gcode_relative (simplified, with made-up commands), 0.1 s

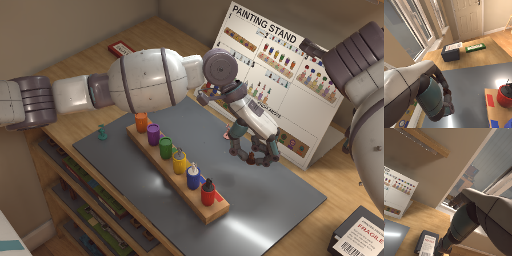R 705 -207 400, 12 1 -99, 99 -10 12, 119, tips 21 -14 152, 30 130 154, 6 130 155. L 702 60 77, -17 -12 -98, -45 89 -3, 8, tips 24 -36 134, 27 -75 135, 8 -54 87. Camera 55 -473 997, 46 55 -70, 76 -65 0

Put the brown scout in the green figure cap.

T2 G91 G1 X-3.5 Y5.9 Z16.9 A0.2 B-0.2 C6.2 S5.7
